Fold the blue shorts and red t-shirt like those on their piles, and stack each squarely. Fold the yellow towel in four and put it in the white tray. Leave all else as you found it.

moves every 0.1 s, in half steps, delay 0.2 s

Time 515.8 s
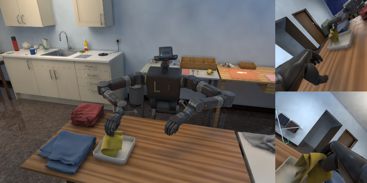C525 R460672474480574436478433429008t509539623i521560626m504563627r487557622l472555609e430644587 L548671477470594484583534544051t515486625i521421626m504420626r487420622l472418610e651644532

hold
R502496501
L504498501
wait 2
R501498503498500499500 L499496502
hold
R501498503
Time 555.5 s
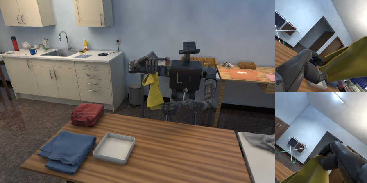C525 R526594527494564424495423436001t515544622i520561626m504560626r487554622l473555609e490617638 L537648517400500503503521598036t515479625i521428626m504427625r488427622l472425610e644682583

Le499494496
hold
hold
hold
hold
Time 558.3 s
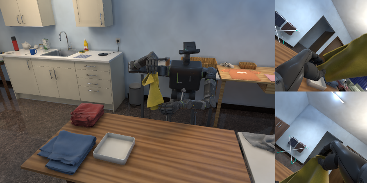C525 R526594527494564424495423436001t515544622i520561626m504560626r487554622l473555609e490617638 L536648517400500503503521598015t515468624i521438625m504437625r488438622l472436610e644681582

Lt500498500i500503500m500503500r500503500l500502500
Lt500497499i500501500m500501500
Lt501492497i500504499m500502499r500505500l500505500
Lt502481492i500510496m500505498r500504500l500505500
Lt502480492i499511496m500506498
Lm500504499
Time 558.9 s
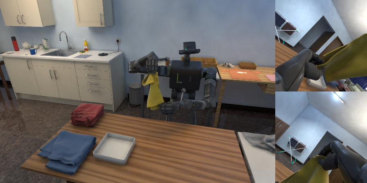C525 R526594527494564424495423436001t515544622i520561626m504560626r487554622l473555609e490617638 L536648517400500503503521598002t516459622i521443624m504441624r488443622l472441610e644681582

Lr500501500
Lt502483492i500512496m500503499r500502500l500501500
Lt502482492
hold
Li499513495m500503499r500501500l500501500
Lr500501500
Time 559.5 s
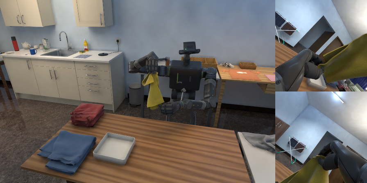C525 R526594527494564424495423436001t515544622i520561626m504560626r487554622l473555609e490617638 L536648517400500503503521598000t516457622i521442625m504444624r488446622l472444610e644681582

Lt502482492i499514495m500504499l500501500
hold
Lr500501500
Lt502481492l500501500
L504498501
Lr500501500
Lt501481491i498515494m501504498l500501500
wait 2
Lt502481491
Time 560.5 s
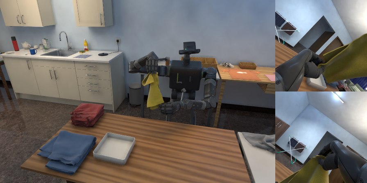C525 R526594527494564424495423436001t515544622i520561626m504560626r487554622l473555609e490617638 L536648517400500503503521598000t516456623i521442625m504445624r488448622l472446610e644681582

hold
hold
hold
hold
hold
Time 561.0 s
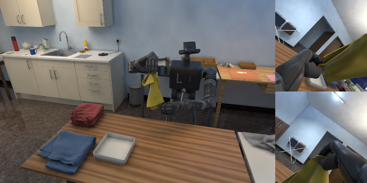C525 R526594527494564424495423436001t515544622i520561626m504560626r487554622l473555609e490617638 L536648517400500503503521598000t516456623i520442625m504445624r488448622l472446610e644681582

hold
hold
R506500502 L512494502497500497500
R508502502500498500500 L523490501494498492500
R510506501502496501500 L539484498492498487500
R510510501 L547480496488496484500
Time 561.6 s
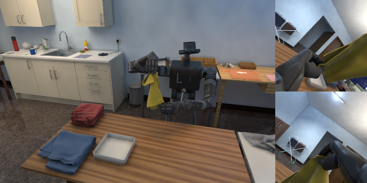C525 R526594527494564424495423436001t515544622i520561626m504560626r487554622l473555609e490618638 L537648517400501503503522597000t516456623i520442625m504445624r488448622l472446610e646681582

R511512499502496501500 L552476495487496481500
R513512500 L551478497487496481500
R511510499500496500500 L552478495487496481500
R511512499500496500500 L552478495487496481500
R511512499502494501500 L552476495488496479500
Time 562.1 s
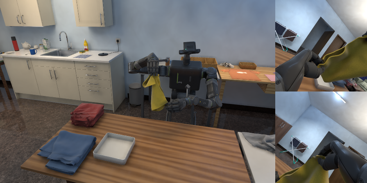C525 R529598527497565424497424435001t515544622i520561626m504560626r487554622l473555609e490619638 L548644515401516499504531595000t516456623i520442625m504445624r488448622l472446610e657678577

R512512502 L551478497488496479500
R512512502502496501500 L551476497487496481500
R512512502500496500500 L551476497485496481500
R509516499500494500500 L547472496486496479500
R508518501502494501500 L543468497486496479500
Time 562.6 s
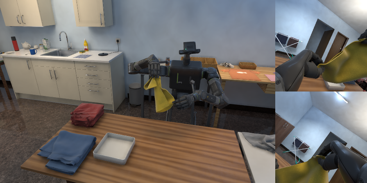C525 R531601526500566425500425434001t515544622i520561626m504560626r487554622l473555609e489621637 L561640513406532492506541591000t516456623i520442625m504445624r488448622l472446610e669671574

R506524500502494501500 L535460501484496476500
R506526500502494501500 L531458501481494473500e530442486
R504530501502494501500 L528452505479494472500e523438486
R504532501503492499500 L527450502481494473500
R504534501503492499500 L526450504482494471500
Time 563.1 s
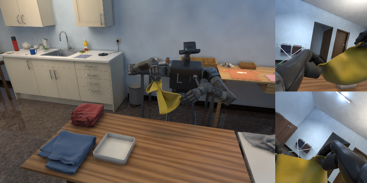C525 R532608526503567426503426433001t516544622i520561626m504560626r487554622l473555609e488624638 L570632512415549482512552585000t516456623i520442625m504445624r488448622l472446610e677658571

R502532501502492501500e494512506 L524450503482494471500
R504532501502494501500e496506505 L523450505482494471500
R506532500502494501500 L522450505481494473500
R509534499502492501500 L517448505481494473500
R511532499502492501500 L509450505483494474500
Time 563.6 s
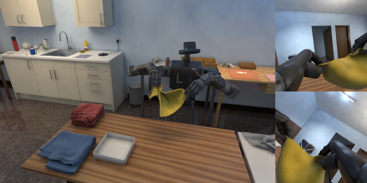C525 R533616526508569428507428432001t516544622i520561626m504560626r487554622l473555609e487627640 L576621512430564469521561577000t516456623i520442625m504445624r488448622l472446610e680644569

R513532498502492501500 L500446506484496476500
R518532497500492500500 L493448508484496478500
R522534497500492500500 L489444509484494478500
R524532497500492500500 L487444508484494478500
R524530497502492501500 L486444510486494479500
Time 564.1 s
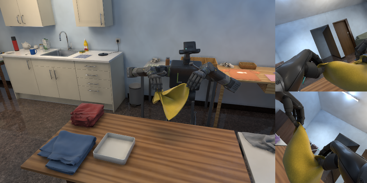C525 R536626524513570429512428431001t516544622i520561626m504560626r487554622l473555609e486631639 L577609513446572456532566568000t516456623i520442625m504445624r488448622l472446610e675631569

R522530497502492501500 L488448511486496479500
R518526497 L489454509486496483500
R513520498500496500500 L494466506492496487500
R509510499 L499480504495498494500
hold
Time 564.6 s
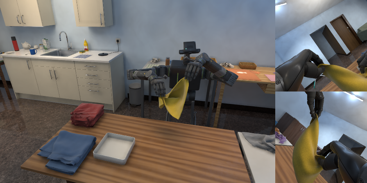C525 R541633523516570431516429432001t516544622i520561626m504560626r487554622l473555609e487634637 L574597514461574445540567562000t516456623i520442625m504445624r488448622l472446610e668620571

hold
Rr500499500
hold
hold
hold
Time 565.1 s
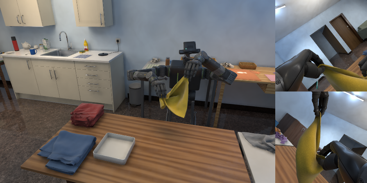C525 R542634523517570431517429432001t516544622i520561626m504560626r487553622l473555609e487635637 L574596514462574444541567561000t516456623i520442625m504445624r488448622l472446610e668619571

Rt501517492i500484494
Rt500509496i500488496m500495497r500502500l499502500
Rt499497501i500495498m500498499r500506500l499506500
Rt498490502i500499499m500501499r500507500l500506500
Rt498489502r500506500l500505500
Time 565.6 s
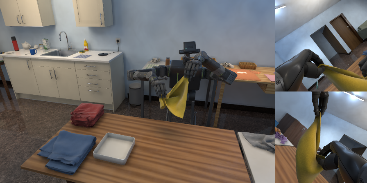C525 R542634523517570431517429432002t517544622i521561626m504560626r487554622l472556609e487635637 L574596514462574444541567561000t516456623i520442625m504445624r488448622l472446610e668619571

Rt497489502
R501498503t497488502i501502500m500503500r500504500l500504500
Rt496487501i501504499m500504500r500504500l500505500
Rt498492501i500504500
Rt500500499i500502500
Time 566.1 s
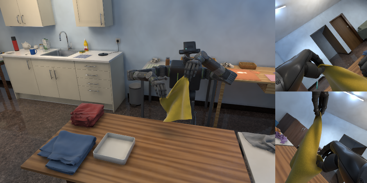C525 R541634523517571431517429431017t515530625i521562625m504562625r487562622l472564609e487635637 L574595514462574444541567561000t516456623i520442625m504445624r488448622l472446610e668619571

Rt501500499i500504500m500504500r500504500l500504500
R499496502t501501499i500503500
R496498505t501498500i500504500m500504500r500505500l500504500
R488500511t500497500i500504500m500504500r500504500l500504500
R484502516t500496500i500504500m500504500r500505500l500505500
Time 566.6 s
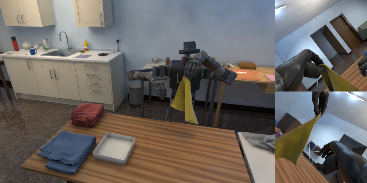C525 R541634523517570431517429432027t515526624i521567625m504567625r487568622l472570609e487635638 L574595514462574444541567561000t516456623i520442625m504445624r488448622l472446610e668619571

R476506524t500495500i500504500m500504500r500504500l500505500
R469512530i500503500m500504500r500504500
R463518537t500496500i500504500m500504500r500503500l500503500
R459520542e477504553
R457524543e478502556 Le501494503
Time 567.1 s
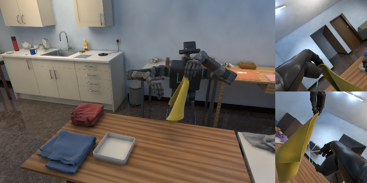C525 R535637528517570431517429432038t515520624i521573625m504573625r487574622l472576609e483636646 L574595514462574444541567561000t516456623i520442625m504445624r488448622l472446610e668619571

R459526542
R465524537
R474522529
R487512515
R498504506
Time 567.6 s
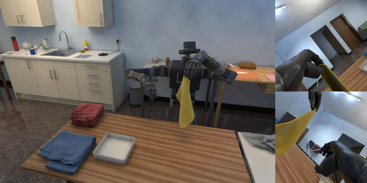C525 R524643538517570431517429432042t515518624i521575625m504575625r487575622l472577609e478638659 L574595514462574444541567561000t516456623i520442625m504445624r488448622l472446610e668618571

hold
hold
hold
hold
R504496501
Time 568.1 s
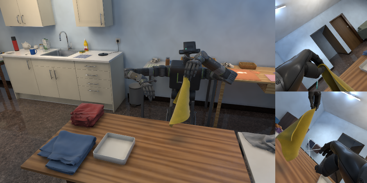C525 R523644539517570431517429432042t515518624i521575625m504575625r487575622l472577609e478638659 L574595514462574444541567562000t516456623i520442625m504445624r488448622l472446610e668618571

hold
R506496500
hold
hold
hold
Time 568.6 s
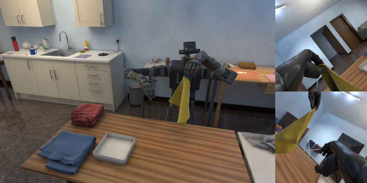C525 R524644539517570431517429432042t515518624i521575625m504575625r487575622l472577609e478638659 L574595514462574444541567561000t516456623i520442625m504445624r488448622l472446610e668618571

hold
hold
hold
hold
hold
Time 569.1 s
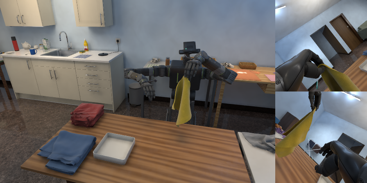C525 R524644539517570431517429432042t515518624i521575625m504575625r487575622l472577609e478638659 L574595514462574444541567561000t516456623i520442625m504445624r488448622l472446610e668618571

hold
hold
hold
hold
hold
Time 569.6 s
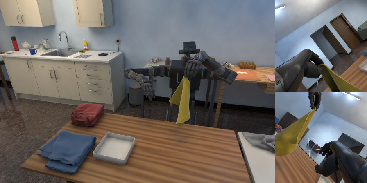C525 R524644539517570431517429432042t515518624i521575625m504575625r487575622l472577609e478638659 L574595514462574444541567561000t516456623i520442625m504445624r488448622l472446610e668618571

hold
hold
hold
hold
hold
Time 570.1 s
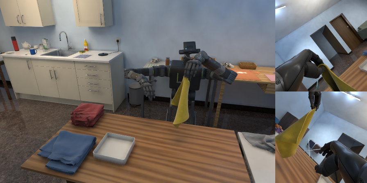C525 R524644539517570431517429432042t515518624i521575625m504575625r487575622l472577609e478638659 L574595514462574444541567561000t516456623i520442625m504445624r488448622l472446610e668618571

hold
hold
hold
hold
hold
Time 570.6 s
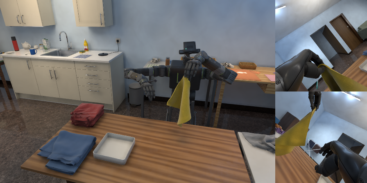C525 R524644539517570431517429432042t515518624i521575625m504575625r487575622l472577609e478638659 L574595514462574444541567561000t516456623i520442625m504445624r488448622l472446610e668618571

hold
hold
hold
hold
hold
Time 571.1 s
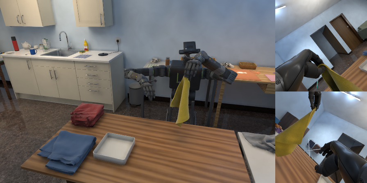C525 R524644539517570431517429432042t515518624i521575625m504575625r487575622l472577609e478638659 L574595514462574444541567561000t516456623i520442625m504445624r488448622l472446610e668618571

hold
hold
hold
hold
hold
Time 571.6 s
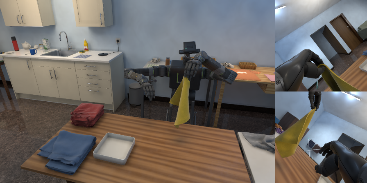C525 R524644539517570431517429432042t515518624i521575625m504575625r487575622l472577609e478638659 L574595514462574444541567561000t516456623i520442625m504445624r488448622l472446610e668618571

hold
hold
hold
hold
hold
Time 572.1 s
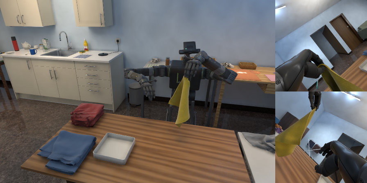C525 R524644539517570431517429432042t515518624i521575625m504575625r487575622l472577609e478638659 L574595514462574444541567561000t516456623i520442625m504445624r488448622l472446610e668618571

hold
hold
hold
hold
hold
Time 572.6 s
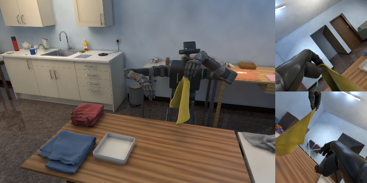C525 R524644539517570431517429432042t515518624i521575625m504575625r487575622l472577609e478638659 L574595514462574444541567561000t516456623i520442625m504445624r488448622l472446610e668618571

hold
hold
hold
hold
hold
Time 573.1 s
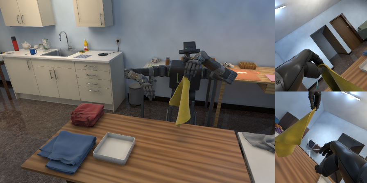C525 R524644539517570431517429432042t515518624i521575625m504575625r487575622l472577609e478638659 L574595514462574444541567561000t516456623i520442625m504445624r488448622l472446610e668618571

hold
hold
hold
hold
hold
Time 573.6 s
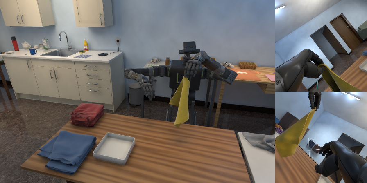C525 R524644539517570431517429432042t515518624i521575625m504575625r487575622l472577609e478638659 L574595514462574444541567561000t516456623i520442625m504445624r488448622l472446610e668618571

hold
hold
hold
hold
hold
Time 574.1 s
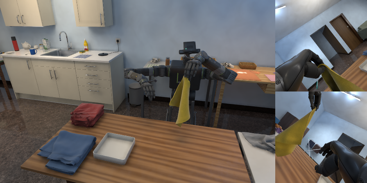C525 R524644539517570431517429432042t515518624i521575625m504575625r487575622l472577609e478638659 L574595514462574444541567561000t516456623i520442625m504445624r488448622l472446610e668618571

hold
hold
hold
hold
hold
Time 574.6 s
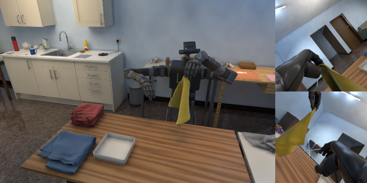C525 R524644539517570431517429432042t515518624i521575625m504575625r487575622l472577609e478638659 L574595514462574444541567561000t516456623i520442625m504445624r488448622l472446610e668618571

hold
hold
hold
hold
hold
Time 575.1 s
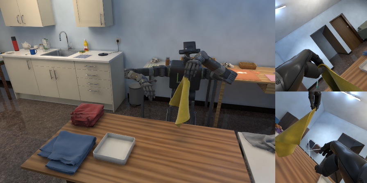C525 R524644539517570431517429432042t515518624i521575625m504575625r487575622l472577609e478638659 L574595514462574444541567561000t516456623i520442625m504445624r488448622l472446610e668618571

hold
hold
hold
hold
hold
